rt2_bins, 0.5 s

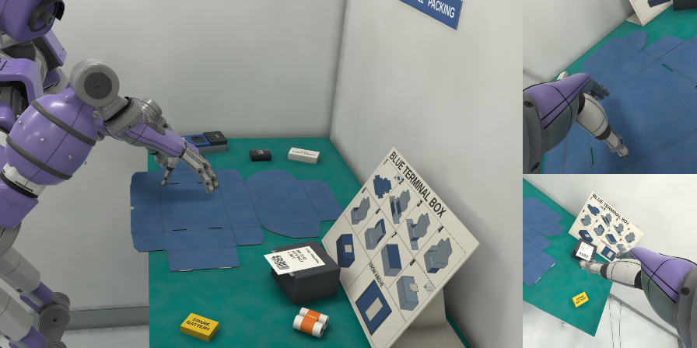R 376 -429 1146, 0 0 -100, 100 0 0, 67, tips 79 53 104, 25 133 109, 4 137 116, -15 127 113. L 459 98 877, 1 0 -100, -100 0 -1, 96, tips 15 12 123, 21 -106 124, 4 -106 125, -13 -107 122. Base. Camera 337 -1369 1646, 20 87 -45, 98 -19 6

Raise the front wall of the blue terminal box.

0 128 128 128 128 128 128 179 116 140 120 128 129 126 128 131 126 128 132 124 128 128 127 128 129 128 0 128 128 128 128 128 128 128 128 128 128 128 128 128 128 128
